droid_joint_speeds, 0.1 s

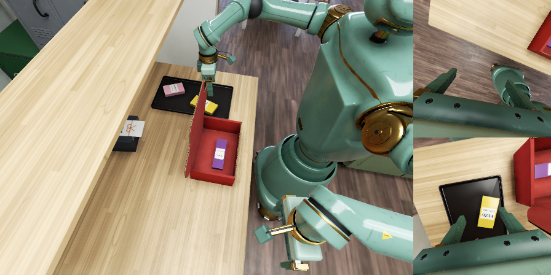R joints 101 26 -87 86 134 -112 -78, 537 -102 110, -13 9 -99, 10 99 8, 76. L joints 29 117 -17 120 142 -94 47, 365 455 192, 0 0 -100, 0 -100 0, 110. Torso joints 232. Base. Camera 561 532 731, -2 -53 -85, -100 -3 4

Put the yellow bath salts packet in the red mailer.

[-0.01, -0.15, -0.10, -0.42, 0.03, 0.07, 0.34, 0.31, 0.00, 0.01, 0.01, 0.01, 0.00, 0.00, 0.01, 0.00, 0.000, 0.000, 0.000, 0.00]
